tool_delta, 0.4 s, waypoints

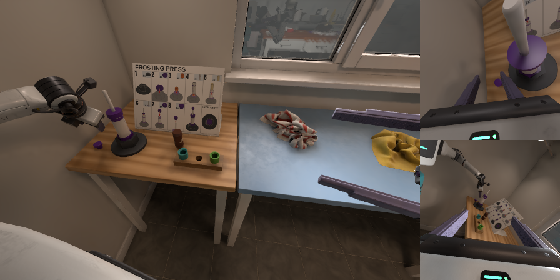R 229 205 204, -85 15 51, 41 -43 80, 128. L -461 376 490, -36 77 52, 89 46 -6, 60. Base. Camera 498, 0 68 73, 100 0 0

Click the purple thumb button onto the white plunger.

R500500500 L456517530508516422500 B500500500
